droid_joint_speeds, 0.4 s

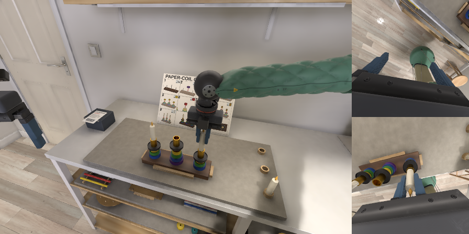R joints 107 45 -104 126 -82 81 -80, 600 -116 188, 0 0 -100, -35 -94 0, 19. L joints 124 81 -98 140 -67 102 -119, 447 363 326, 0 0 -100, 0 -100 0, 110. Torso joints 607. Camera 149 -1 586, 83 -3 -55, -4 -100 0

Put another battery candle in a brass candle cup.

[-0.02, -0.01, -0.01, 0.00, -0.03, -0.01, 0.01, 1.00, 0.00, 0.00, 0.00, 0.00, 0.00, 0.00, 0.00, 0.00, 0.000]
